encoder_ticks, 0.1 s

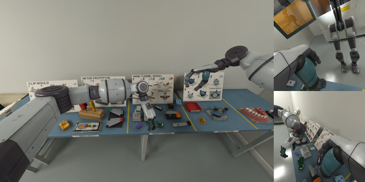R joints 90 74 -73 94 123 -71 -20, 615 -385 346, -29 30 -91, 72 69 0, 34, tips 21 31 153, 30 86 154, 6 86 154. L joints 87 22 -93 94 118 -79 -80, 492 -82 126, -9 4 -99, 85 53 -6, 61, tips 21 -17 153, 30 -99 155, 6 -99 154. Torso joints 553. Base. Camera 135 -3 687, 79 -3 -61, -4 -100 0
3073,2885,1214,3116,3449,1238,1825,34,21,31,153,30,86,154,6,86,154,3037,2301,994,3118,3388,1147,1136,61,21,-17,153,30,-99,155,6,-99,154,553,0,0,2048

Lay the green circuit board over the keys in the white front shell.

3072,2885,1214,3116,3450,1238,1825,34,21,31,153,30,86,154,6,86,154,3044,2244,981,3062,3389,1091,1038,61,21,-18,153,30,-99,155,6,-98,154,553,0,0,2048
